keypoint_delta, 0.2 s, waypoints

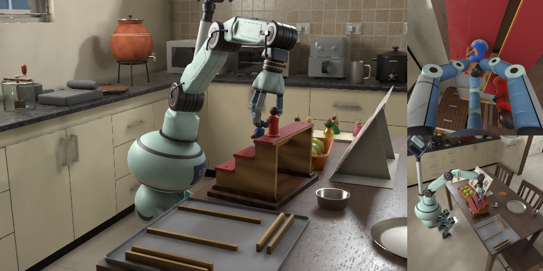R 165 294 1377, -21 98 -7, 56 7 -82, 18, tips 0 -18 146, 15 8 146, -15 8 147. Base. Camera 1261, 0 24 97, 100 1 0

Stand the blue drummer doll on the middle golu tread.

R500500500508501488492499511t500501499i499498499m502499499 B500500500
